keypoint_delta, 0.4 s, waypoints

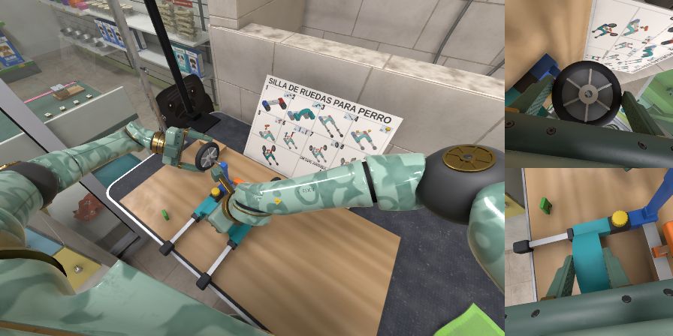R -97 511 272, -48 80 35, 58 0 81, 39. L -150 480 454, 95 29 -8, 30 -87 39, 98. Base. Head 22 50. Camera 599, 0 77 64, 100 0 0

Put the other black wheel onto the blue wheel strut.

R499499501508501507497501490 L507499495496509497502492504 B500500500 E499500
